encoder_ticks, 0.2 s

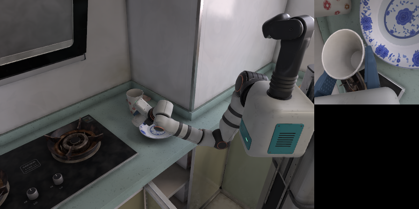R joints 12 -1 104 -34 -85 -69, 475 -324 884, 43 -54 -72, -73 26 -63, 55. Torso joints 754. Camera 394 638 1620, 2 -83 -55, -100 -2 -1
2180,2035,3227,1660,1080,1261,55,754

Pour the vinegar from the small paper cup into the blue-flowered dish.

2235,2032,3147,1623,1054,1193,54,754
